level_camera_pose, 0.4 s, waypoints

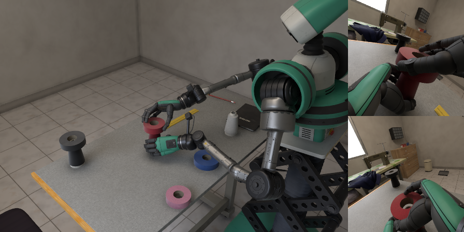R -70 725 1087, -42 59 -69, -90 -17 40, 75, tips 16 3 125, 21 84 126, 4 102 125, -12 98 122, -27 92 108. L -77 822 1098, -50 52 70, 85 13 51, 49, tips 16 -14 124, 21 -77 125, 4 -80 125, -12 -80 122, -27 -76 109. Camera 1615, 0 53 85, 100 -1 0
R483681522458559431410483540075t500500500i500500500m500500500r500500500l500500500 L481706524450552570585513551049t500500500i500500500m500500500r500500500l500500500

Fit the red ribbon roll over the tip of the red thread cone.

R483684522458559431410483540061t498511500i500503500m500492500r501496500 L481706525450551570585513552036t500480497i500508499m500509499r500503500
